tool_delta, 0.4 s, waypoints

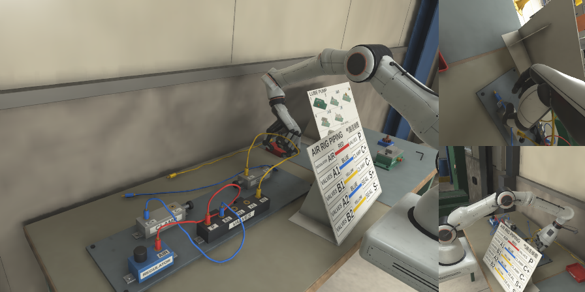R 254 534 1116, -37 90 -22, 83 21 -52, 17, tips 24 39 155, 24 94 157, 9 61 105, -14 57 94, -30 56 84. Base. Camera 627, 2 42 91, 100 -5 0

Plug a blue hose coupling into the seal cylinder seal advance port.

R510507513488538534499t500500500i500500500m500500500r500500500l500500500 B500500500
